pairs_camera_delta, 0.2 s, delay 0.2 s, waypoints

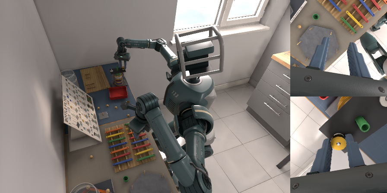R -173 -235 1414, -2 72 69, -98 -15 14, 25. L -24 155 763, -15 64 76, 63 -53 57, 32. Base. Camera 979, 2 -72 -69

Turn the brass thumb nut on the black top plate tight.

R: position x=+0 y=+3 z=+2 rotation rx=-1.2 ry=+38.2 rz=+36.5 grip=-25 | L: position x=+0 y=+1 z=+0 rotation rx=-0.3 ry=+0.0 rz=-0.1 | base forward=+0 left=+0 turn_left=+0.0
